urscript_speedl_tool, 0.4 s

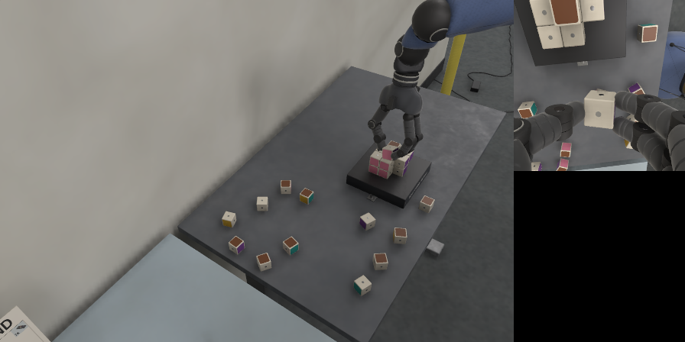R 293 803 889, -12 97 -23, 69 -9 -72, 28, tips 0 -26 176, 15 25 178, -15 25 178. Base. Camera 1013, -6 70 72, 100 8 0

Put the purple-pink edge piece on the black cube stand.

speedl(in_tool([0.137, 0.009, 0.121, 0.57, 0.46, -0.30]), a=5)
rq_move(233)
set_thumb([0.000, 0.000, 0.000])
set_index([0.000, 0.000, 0.000])
set_middle([0.000, 0.000, 0.000])
set_base([0.000, 0.000, 0.000])
